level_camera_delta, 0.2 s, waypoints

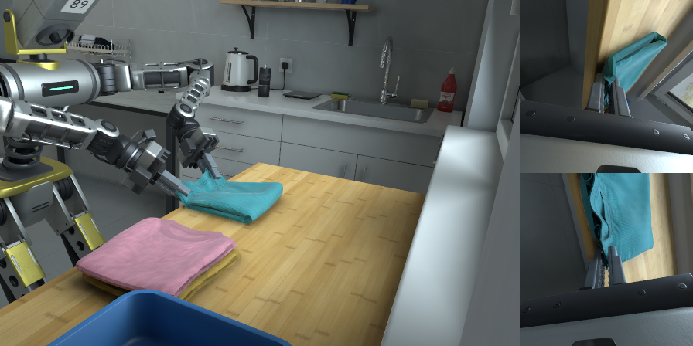R -150 360 922, 82 57 3, 56 -79 -26, 7. L -92 361 1046, 51 57 -65, 56 -79 -25, 8. Base. Camera 386, 2 31 95, 100 -6 0

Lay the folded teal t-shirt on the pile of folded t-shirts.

R501493500501500502498 L500493500501500502497
